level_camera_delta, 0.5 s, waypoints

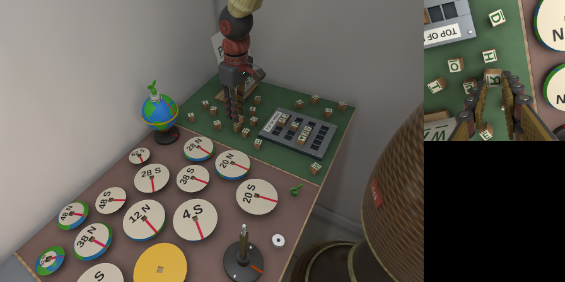R 34 514 613, -1 100 0, -70 -1 -72, 21. Base. Camera 602, -6 72 69, 100 8 0

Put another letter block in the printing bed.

R627496509500597499492 B500500500
